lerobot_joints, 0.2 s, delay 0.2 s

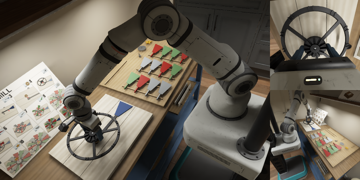R joints -47 39 93 1 48 132, 455 430 75, 0 1 -100, 100 8 0, 79. Torso joints 512. Base. Camera -30 615 744, 51 -50 -70, -78 -61 -13
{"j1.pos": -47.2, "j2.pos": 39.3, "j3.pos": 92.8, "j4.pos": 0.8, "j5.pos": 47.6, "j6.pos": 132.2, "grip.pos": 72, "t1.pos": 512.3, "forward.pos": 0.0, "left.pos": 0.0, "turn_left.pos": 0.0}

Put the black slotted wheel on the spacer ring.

{"j1.pos": -47.2, "j2.pos": 40.3, "j3.pos": 92.7, "j4.pos": 0.9, "j5.pos": 46.7, "j6.pos": 132.2, "grip.pos": 63, "t1.pos": 512.2, "forward.pos": 0.0, "left.pos": 0.0, "turn_left.pos": 0.0}
